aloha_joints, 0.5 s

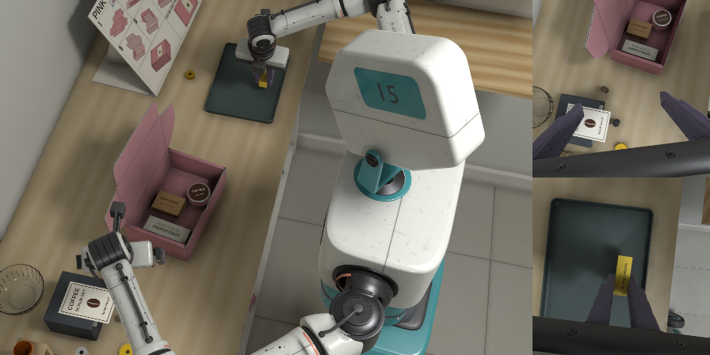R joints 96 71 -118 94 77 -72 115, 440 -500 870, 2 -24 -97, -100 -5 -1, 21. L joints 89 50 -83 96 97 -75 -20, 526 175 1019, 15 -34 -93, -91 -41 0, 128. Torso joints 406. Base. Camera 83 718 2399, 14 -51 -85, -95 -30 2
[1.547, 0.866, -1.451, 1.674, 1.695, -1.315, -0.349, 1.00, 1.679, 1.234, -2.059, 1.644, 1.336, -1.265, 2.002, 0.17, 0.406, 0.000, 0.000, 0.000]

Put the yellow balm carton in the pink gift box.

[1.547, 0.866, -1.451, 1.674, 1.694, -1.314, -0.349, 1.00, 1.758, 1.095, -2.043, 1.805, 1.338, -1.313, 1.858, 0.14, 0.407, 0.000, 0.000, 0.000]
